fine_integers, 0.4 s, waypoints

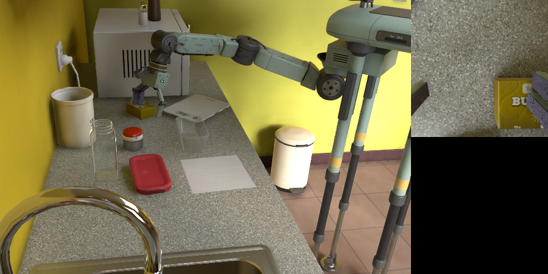R 653 589 43, 8 30 -95, 98 -19 2, 120. Camera -315 1574 647, 52 -72 -46, -80 -60 4
65342,58926,4319,-22617,-18646,-3741,11987

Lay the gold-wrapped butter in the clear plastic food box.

64720,58542,5777,-22643,-18634,-3522,11997
